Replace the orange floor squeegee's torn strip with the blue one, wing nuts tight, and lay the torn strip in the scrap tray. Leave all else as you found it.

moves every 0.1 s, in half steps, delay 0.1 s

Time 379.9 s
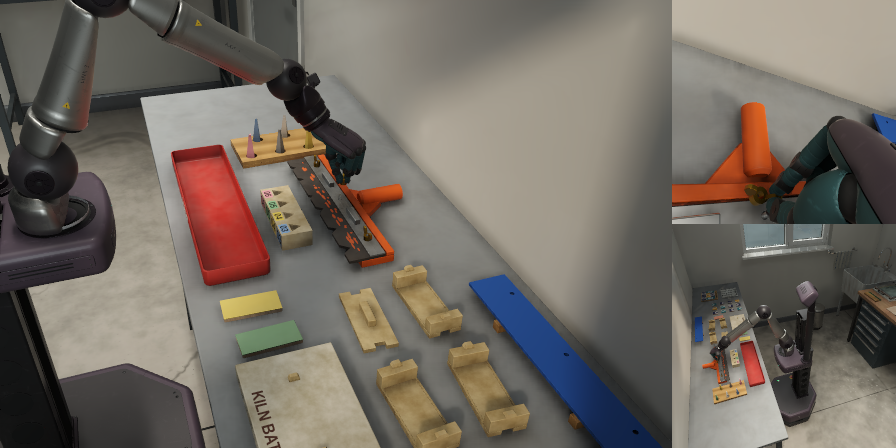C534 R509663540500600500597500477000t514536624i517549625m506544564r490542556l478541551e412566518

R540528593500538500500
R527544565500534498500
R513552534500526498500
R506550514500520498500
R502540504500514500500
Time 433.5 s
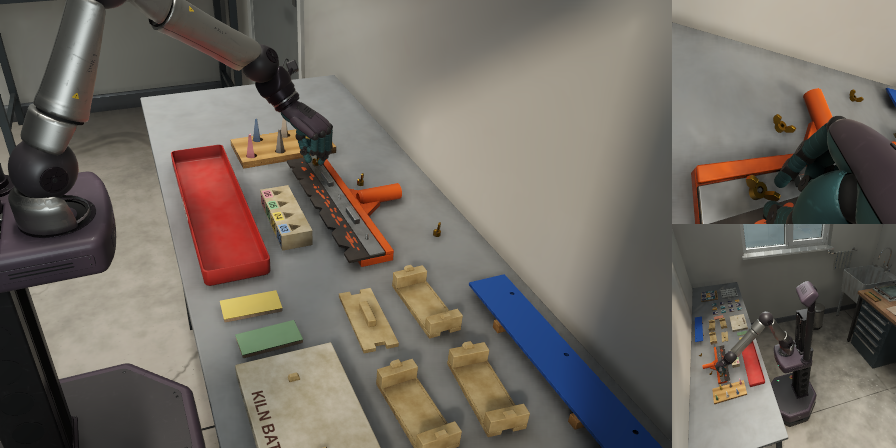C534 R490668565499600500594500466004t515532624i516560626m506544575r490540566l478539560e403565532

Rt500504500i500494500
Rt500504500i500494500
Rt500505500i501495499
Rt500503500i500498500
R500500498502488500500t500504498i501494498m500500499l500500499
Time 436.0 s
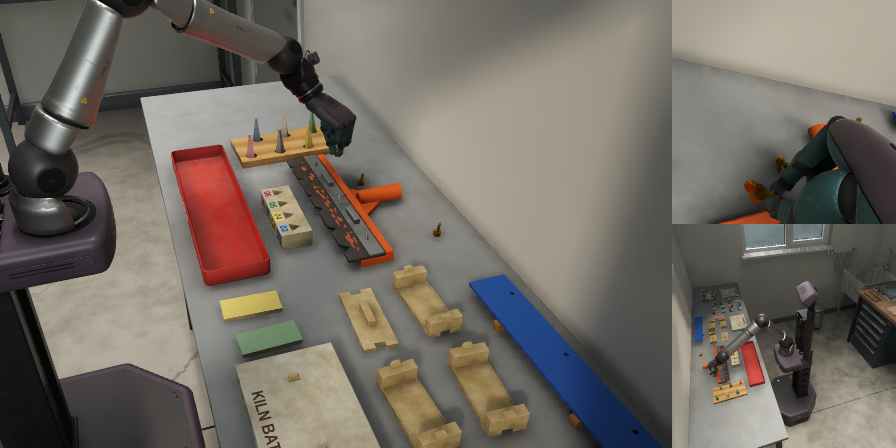C534 R506666570499600500593500464000t515538624i517551626m506545563r490542556l478542551e414572535

R520552506502528500500
R508542500502522498500
R500532498500516498500t502509497i502491497r500501500
R498520498t501503499i501497499
R498510496500504500500t500499500i500501500r500499500
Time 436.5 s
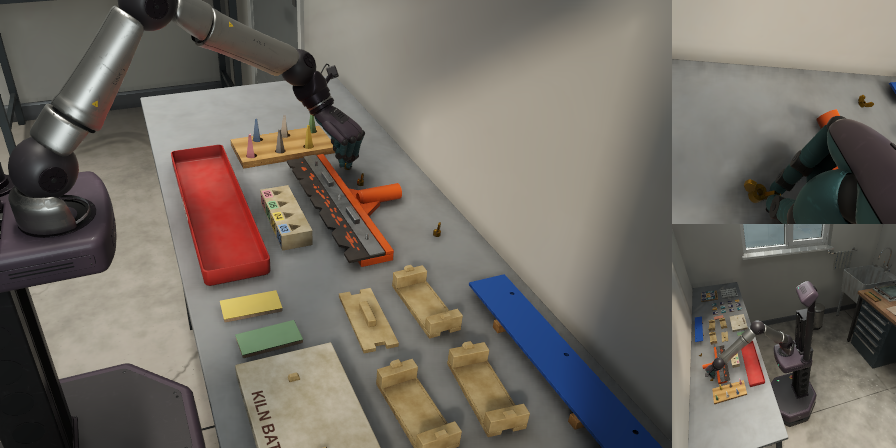C534 R508675571500600500587500450000t515537624i517551626m506545563r490543556l478542551e418578541

Rt500497500i499504501r500499500
Rt500496500i499507501
Rt500493500i497515501m500499505r500499504l500498504
R500498498t500494500i498512499m500498507l500499503
Rt500499500i499507499m500499509r500499507l501498506
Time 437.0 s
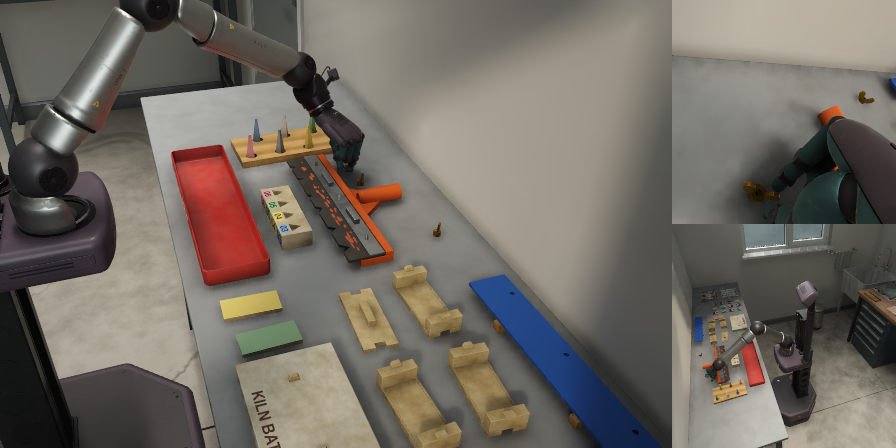C534 R508675571500600500587500450006t515531625i516559627m506544565r490541558l478541553e418578541

Ri500502499
Rm500501503r500500504l500500503
Ri500499500m500500502l500500502
Rm500500502r500500502l500500502
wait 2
R498474498500504500500t500489500i499511500
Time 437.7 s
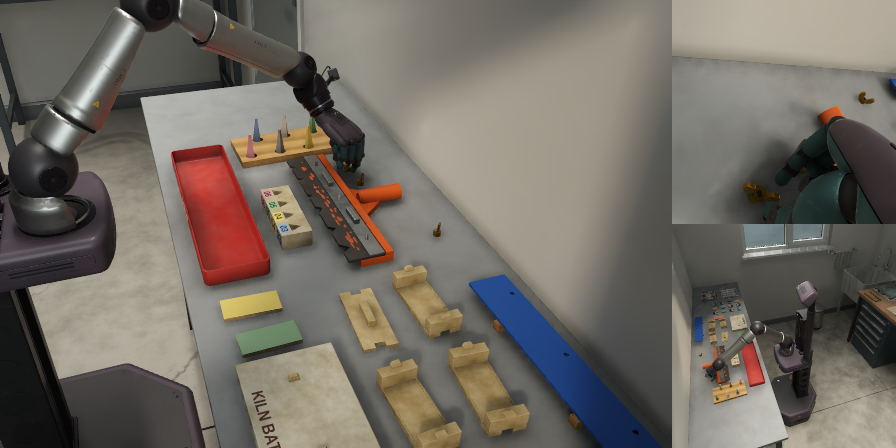C534 R508675571500600500587500450007t515531625i515563626m506543574r490540566l478539559e418578541

R498452496500510500500t500478500i499522500
R496434492500522500500i500520500
R490432484500534500500
R483448470500542500500
R477462456500548500500
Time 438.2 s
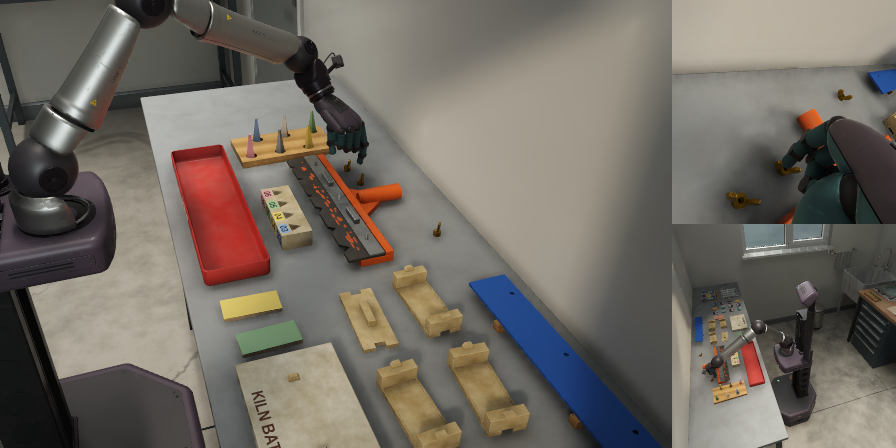C534 R507665569500600500578500438039t515510625i515584626m506543574r490540566l478539559e416576541

R471478445500550500500
R469488437500550500500
R465496437500550502500
R465500435500550502500
R467504439500550502500
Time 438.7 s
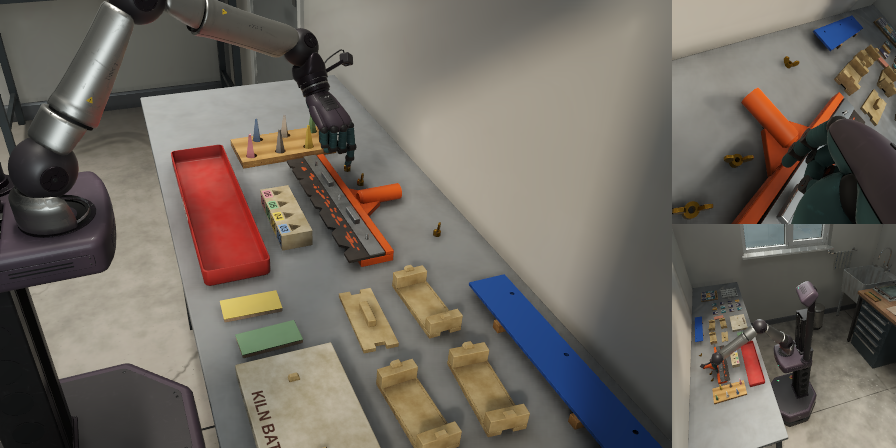C534 R501663558500600501553501415040t515509625i515584626m506543574r490540566l478539559e414574540

R471506443500546500500
R479506458500534500500
hold
hold
hold
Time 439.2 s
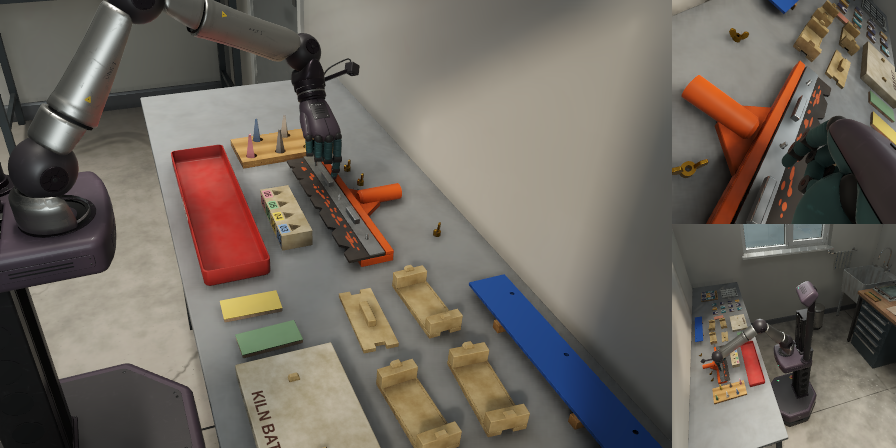C534 R498664551500600501534501406040t515509625i515584626m506543574r490540566l478539559e414574540

hold
R498498498
R498500498
R498510498
R498522500
R498530500498500500500
R498530500
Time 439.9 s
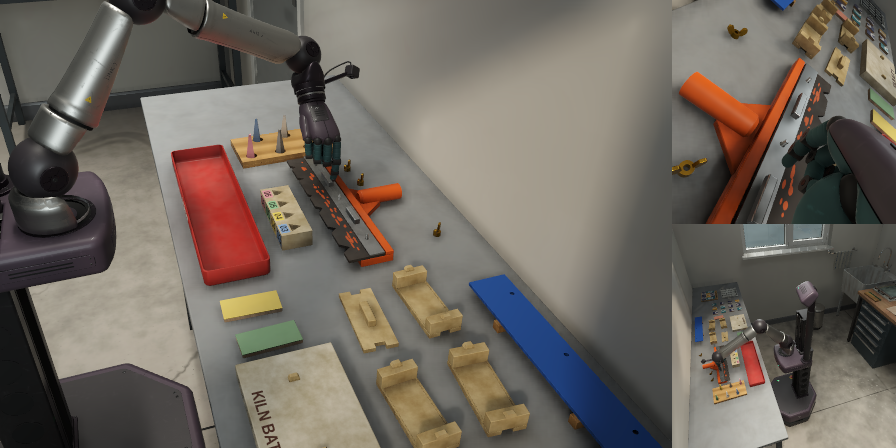C534 R497666551500600500534500406040t515509625i515584626m506543574r490540566l478539559e414575541

R498528498
R500522498
hold
hold
R498502498
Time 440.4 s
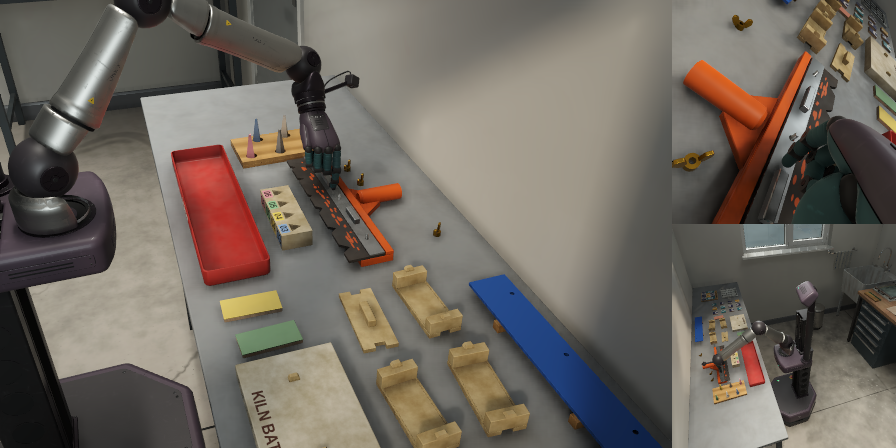C534 R498671551500600499534500406040t515509625i515584626m506543574r490540566l478539559e415577542

Rt500507500i500495500
Rt500512500i500489500
hold
Rt500502500i500498500
Rt501507499i501493499m500500498r500500499l501500499
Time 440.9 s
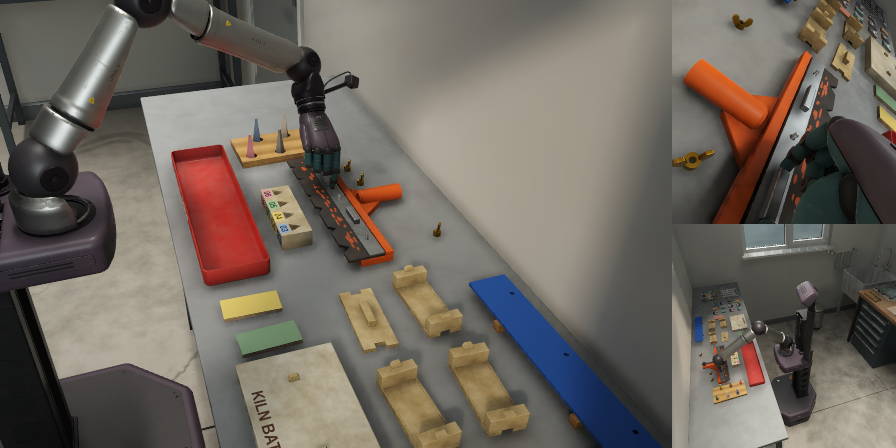C534 R497671551500600499534500406030t515516625i515578626m506543574r490540566l478539559e415577542

Rt502514497i502486497m500500497r500500497l501500497
Rt502517497i502483497m500500497
Rt501520496i502480496m500500497r500500497
Rm500500497r500500497l500500498
Rm500500497l500500498
Rm500500497r500500497l500501498
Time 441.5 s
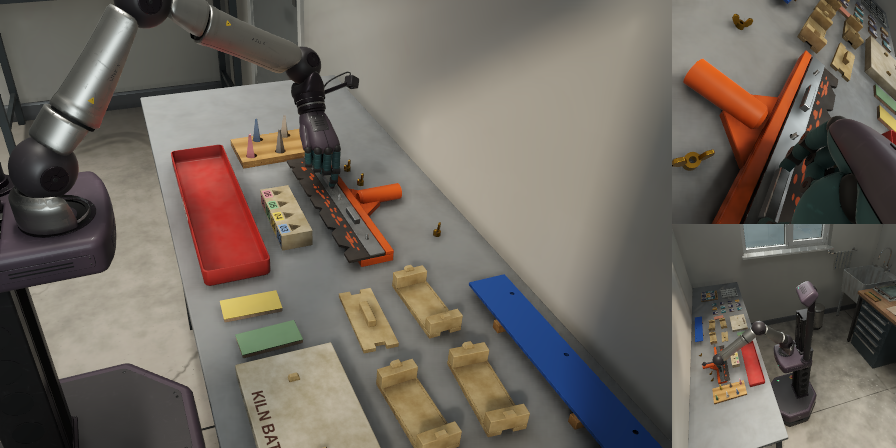C534 R497671551500600499534500406028t515517624i516577625m506543569r491540561l479540555e415577542

hold
Rm500500497r500501497l500501498
hold
R500494498498500498500m500500497l500501498
R498486498m500501498r499501498l500501498
R498478498496500498500
R498470498e496494490
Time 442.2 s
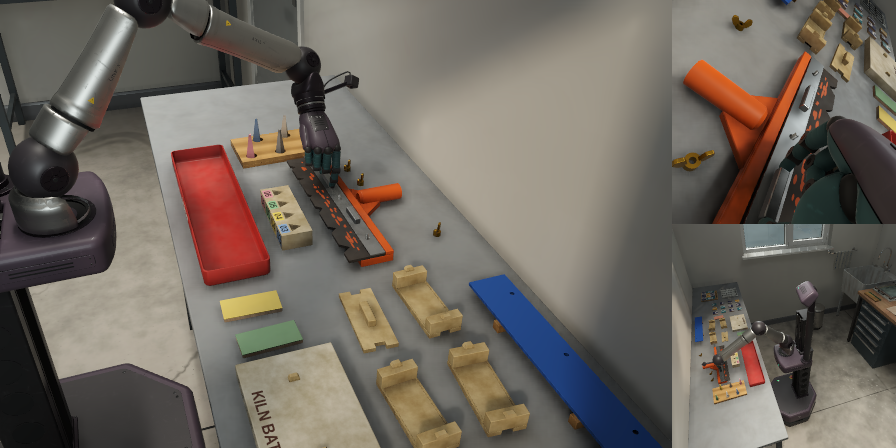C534 R497670551500600499534499406028t515517624i516577625m506544564r490541557l478542551e415576542

R500468498m500501499r500502499
R500464498
R500456498
R498452498
R498460498
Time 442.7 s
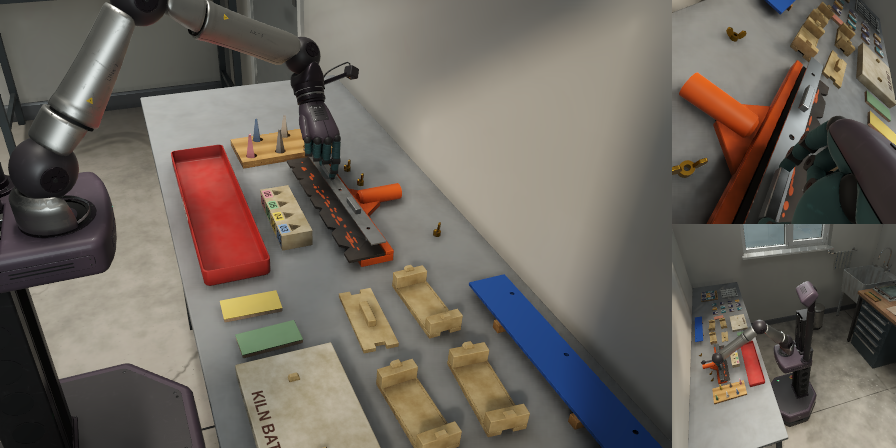C534 R498664551501600498534498406028t515517624i516577625m506545563r490543555l478542551e413574540

hold
hold
hold
hold
R516490478
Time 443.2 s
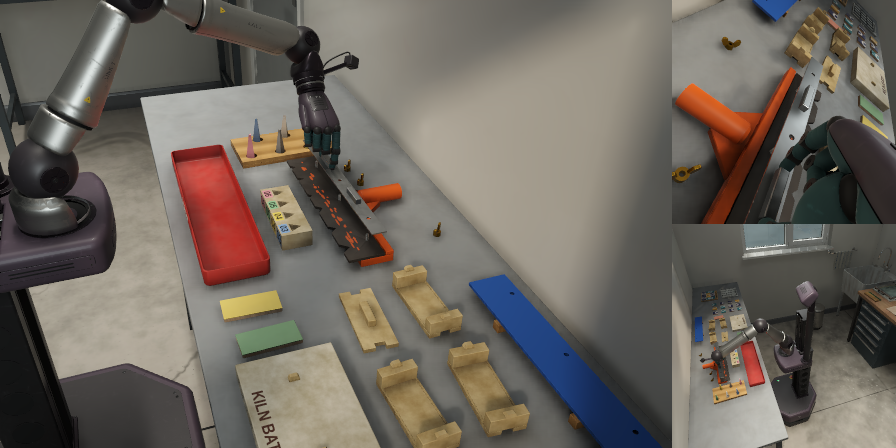C534 R497660551501600498534498406028t515517624i516577625m506545563r490543555l478542551e413574540

R535482459
R559482429
R578488408
R590492394
R596496388
